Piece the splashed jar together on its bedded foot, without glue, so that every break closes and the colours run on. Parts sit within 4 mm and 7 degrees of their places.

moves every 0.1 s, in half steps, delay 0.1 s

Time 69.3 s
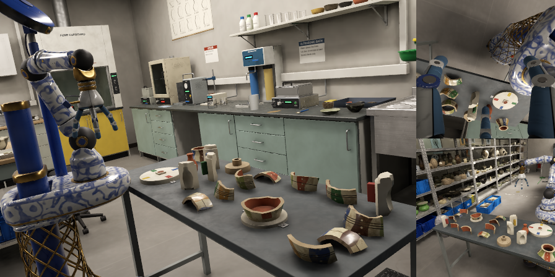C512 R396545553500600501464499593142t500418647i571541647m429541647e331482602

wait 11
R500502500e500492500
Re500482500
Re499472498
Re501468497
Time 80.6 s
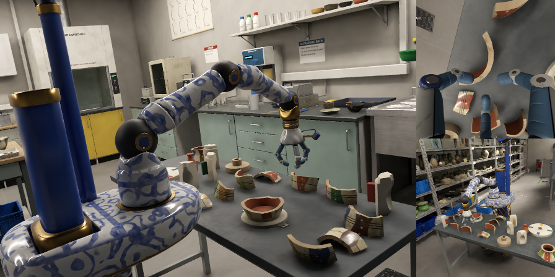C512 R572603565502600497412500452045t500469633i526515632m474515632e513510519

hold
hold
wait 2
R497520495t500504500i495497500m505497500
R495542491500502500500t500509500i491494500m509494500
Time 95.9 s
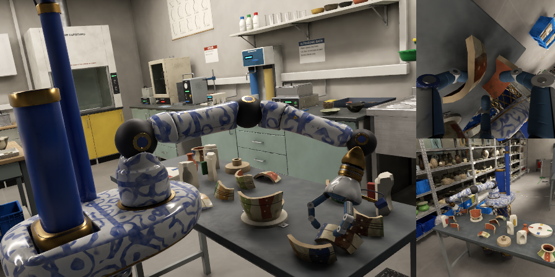C512 R564614453451582470430442457053t500465636i530517636m471517635e526538507

R498504496508498498500i490494498m510494498
R498504496508498498500i491495499m510494499
R499504498509496495500i490494500m511494500
R499504498509496495500i489494500m510494500
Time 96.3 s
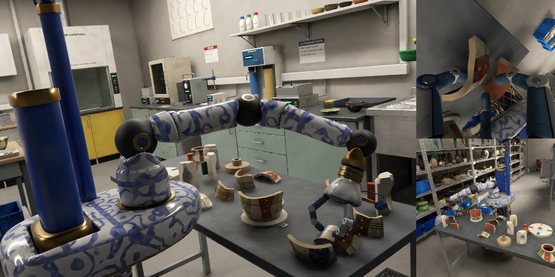C512 R564615453453584474430446453039t500466635i521512633m480512633e526536506

R499504498507498496500t500502499i497498500m502499500
R498504496507498496500t500507497i497498496m503498496
R496504497507496496500t500514494i491495490m509495490
R499502498507498496500t500518490i484491484m516491484
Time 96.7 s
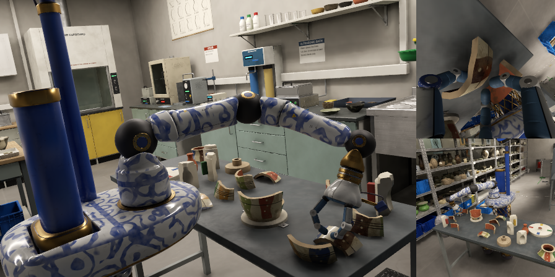C512 R564616452456587478430451448026t500468634i513508632m487508632e526534506

R500502500505498497500t500514492m514492487
R500500500t500514493i485491491m515492491
Rt500512496
Rt500513495i484491489m516490488
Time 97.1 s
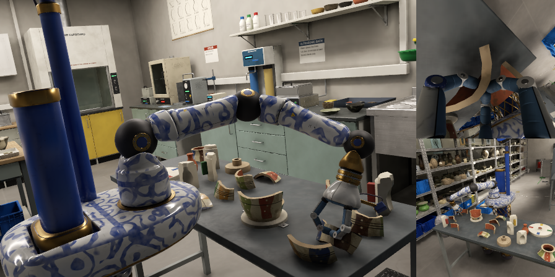C512 R564617452458589480430454445007t500480628i507504626m494504626e526532506

Rt500515493i482489485m518489486
Rt500516492i481489484m519489484
R500496500t500516491m519488483
R500476500t500515491m518488484
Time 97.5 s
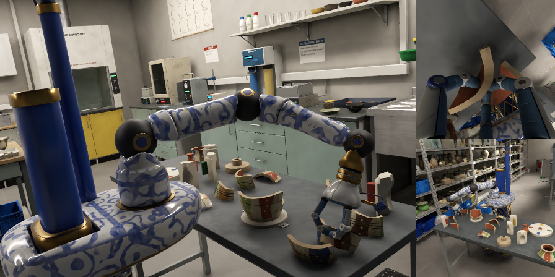C512 R564616452458589480430454445006t500482631i506504631m495504630e526532506

R499448498500498500500t500513491i483490484m516489485
R500420500502480499500t500512492i485491486m514491487
R497406504503460496500t500511494i487492489m512492489e467432540
R490408515506436494500t500510494i488493490m511493490e446418560
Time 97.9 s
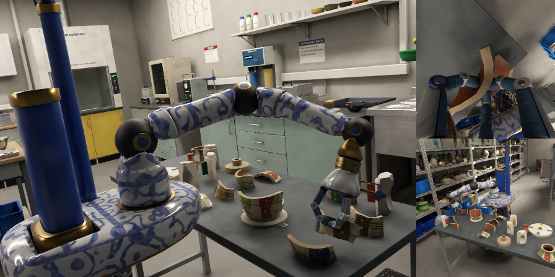C512 R564607452460589478433455441005t500481632i506504631m495504631e524525507

R479420529508420494500t500509495i489493491m510493491
R470442545508412494500t500508495m510493492
R464462555511410494500i490494492m509494492
R461476559512410498500
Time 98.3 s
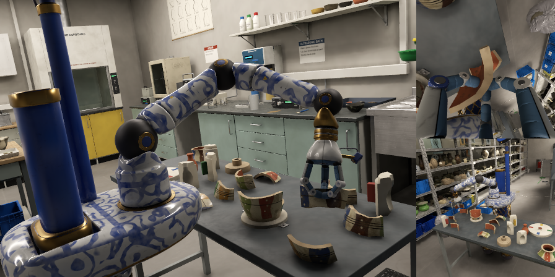C512 R561590457480592467472462412005t500481632i506504632m495504631e509505521

R460484557512410501500
R461488555510412502500
R463492554511412503500
R466494552512412505500
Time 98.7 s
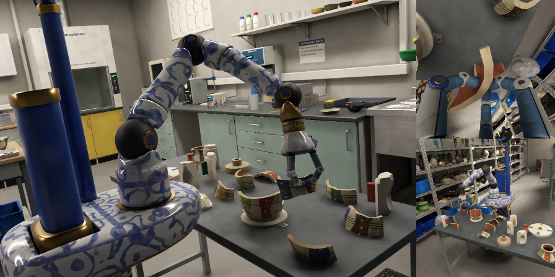C512 R553587470504595470533470411005t500481632i506504632m495504631e489484521

R467494549511412508500
R467496549510412511500
R467496549508412511500
R469496548507412512500
